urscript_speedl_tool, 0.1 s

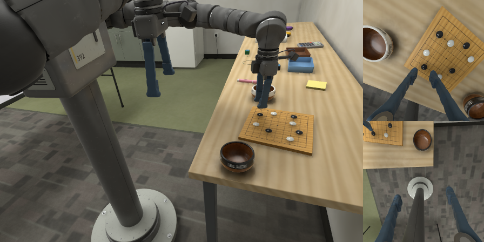R -75 212 518, 0 100 0, -22 0 -98, 124. L 254 396 679, -2 100 0, -5 0 -100, 34. Camera 471, -6 55 83, 99 10 0

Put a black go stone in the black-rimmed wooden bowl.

speedl(in_tool([0.000, 0.000, 0.000, 0.00, 0.00, 0.00]), a=5) # right
rq_move(0) # right
speedl(in_tool([0.005, 0.000, 0.020, 0.00, 0.00, 0.00]), a=5) # left
rq_move(184) # left
